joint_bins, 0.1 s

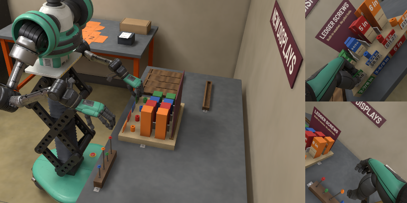R joints -17 38 41 119 66 -71 -20, 402 -444 1052, 24 5 -97, 95 20 25, 65, tips 15 6 125, 21 87 126, 4 87 125, -12 87 122, -27 89 109. L joints -10 16 -27 116 -14 -55 20, 404 98 845, 21 9 -97, -95 26 -18, 0, tips 15 -41 124, 20 -55 127, 3 -51 124, -13 -48 121, -28 -50 110. Torso joints 361. Base. Camera 764 -1321 1804, -15 81 -56, 97 22 5

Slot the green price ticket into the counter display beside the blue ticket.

128 128 128 128 128 128 128 175 128 128 128 128 128 128 128 128 128 128 128 128 128 128 128 131 130 131 126 141 127 126 1 128 128 128 128 128 128 128 128 128 128 128 128 128 128 128 128 128 128 128
